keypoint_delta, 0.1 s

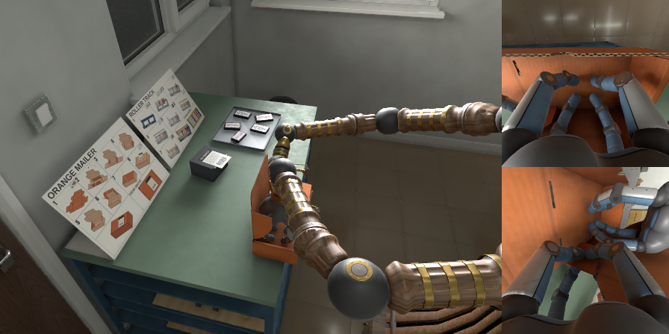R 51 922 826, -24 47 -85, -77 -62 -13, 17, tips 0 -15 173, 15 -2 173, -2 21 176, -20 2 176. L 79 942 706, 1 100 0, 48 -1 -88, 36, tips 0 28 179, 29 0 179, -1 -28 179, -27 -1 179. Base. Camera 1783, -1 67 74, 100 2 0

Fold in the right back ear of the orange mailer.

R501500500511509502491493499t500490503i511500502m502508501r491497501 L500513498508500491496501511t500502501i500500501m500490504r491505503 B500500500
